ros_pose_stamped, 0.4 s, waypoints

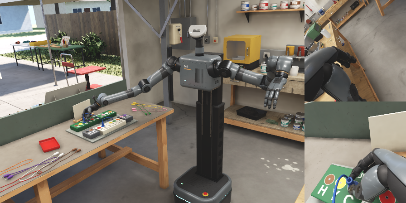R 681 -665 72, 70 21 -68, 12 -98 -18, 1, tips 15 34 123, 24 58 125, 6 45 63, -14 43 56. L 332 635 360, 0 0 -100, -100 0 0, 96, tips 17 13 122, 29 -106 123, 6 -107 125, -18 -107 121. Base. Camera 1761 1093 879, -69 -65 -33, -67 74 -6
right_pose: {position: {x: 0.6815, y: -0.6654, z: 0.0720}, orientation: {x: -0.917, y: -0.019, z: -0.384, w: 0.108}}
right_gripper: {position: 0.0010}
right_thumb: {thumb_x: 0.0153, thumb_y: 0.0341, thumb_z: 0.1228}
right_index: {index_x: 0.0245, index_y: 0.0579, index_z: 0.1250}
right_middle: {middle_x: 0.0056, middle_y: 0.0453, middle_z: 0.0634}
right_ring: {ring_x: -0.0136, ring_y: 0.0433, ring_z: 0.0561}
left_pose: {position: {x: 0.3321, y: 0.6354, z: 0.3597}, orientation: {x: 0.707, y: -0.707, z: 0.000, w: 0.000}}
left_gripper: {position: 0.0960}
left_thumb: {thumb_x: 0.0168, thumb_y: 0.0126, thumb_z: 0.1220}
left_index: {index_x: 0.0291, index_y: -0.1060, index_z: 0.1235}
left_middle: {middle_x: 0.0056, middle_y: -0.1069, middle_z: 0.1246}
left_ring: {ring_x: -0.0180, ring_y: -0.1070, ring_z: 0.1210}
base: {forward: 0.0000, left: 0.0000, turn_left: 0.000}

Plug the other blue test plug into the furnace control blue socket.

right_pose: {position: {x: 0.6816, y: -0.6655, z: 0.0684}, orientation: {x: -0.917, y: -0.019, z: -0.384, w: 0.108}}
right_gripper: {position: 0.0000}
right_thumb: {thumb_x: 0.0178, thumb_y: 0.0424, thumb_z: 0.1210}
right_index: {index_x: 0.0245, index_y: 0.0499, index_z: 0.1220}
right_middle: {middle_x: 0.0056, middle_y: 0.0454, middle_z: 0.0634}
right_ring: {ring_x: -0.0134, ring_y: 0.0434, ring_z: 0.0561}
left_pose: {position: {x: 0.3322, y: 0.6353, z: 0.3598}, orientation: {x: 0.707, y: -0.707, z: 0.000, w: 0.000}}
